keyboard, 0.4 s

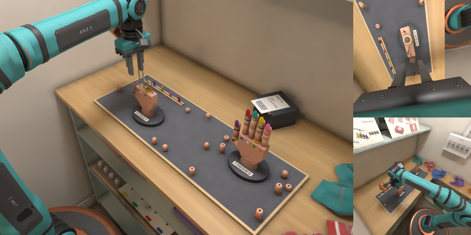R -142 559 893, 0 100 0, -72 0 -69, 31. Camera 1604, 0 66 75, 100 0 0

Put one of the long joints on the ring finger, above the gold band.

> d64 r30 s81 e1
